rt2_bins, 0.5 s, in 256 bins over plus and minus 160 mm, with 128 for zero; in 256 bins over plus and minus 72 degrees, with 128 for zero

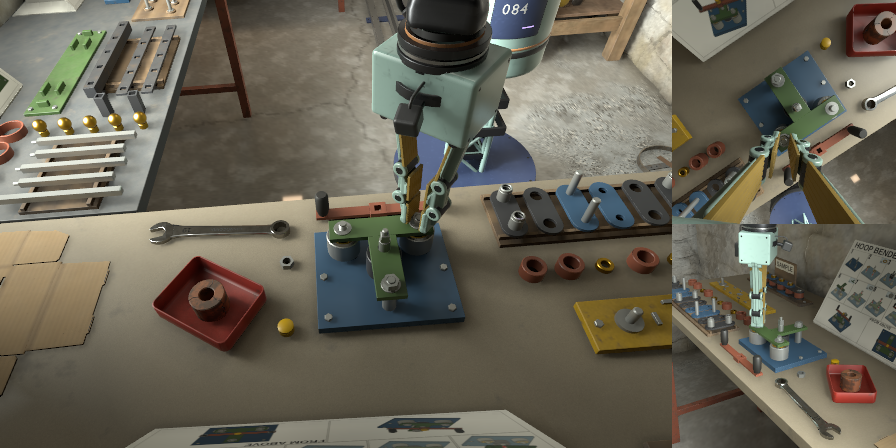R 759 -349 92, 0 0 -100, -67 -75 0, 18. Camera 1179 -469 562, -65 0 -76, 6 100 -5

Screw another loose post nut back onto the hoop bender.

0 128 128 128 127 128 50 255
